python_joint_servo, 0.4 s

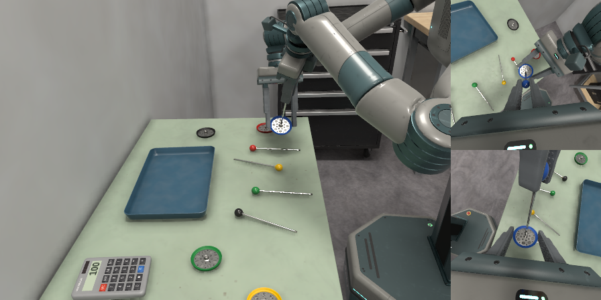R joints 56 0 -57 88 -118 94 -32, 563 177 105, -7 41 -91, 97 23 3, 66. L joints 51 55 -36 120 -90 90 38, 541 242 225, 15 -47 -87, -33 -85 40, 20. Torso joints 777. Camera 508 1147 609, 20 -83 -52, -98 -19 -7
right.servo_j([0.972, -0.003, -0.987, 1.531, -2.054, 1.641, -0.566])
right.gripper.move(0.066)
left.servo_j([0.897, 0.963, -0.629, 2.102, -1.571, 1.564, 0.655])
left.gripper.move(0.020)
torso.move(0.777)

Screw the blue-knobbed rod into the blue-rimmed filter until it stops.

right.servo_j([0.992, -0.017, -0.987, 1.469, -2.001, 1.661, -0.647])
right.gripper.move(0.056)
left.servo_j([0.896, 0.965, -0.627, 2.101, -1.566, 1.563, -0.405])
left.gripper.move(0.000)
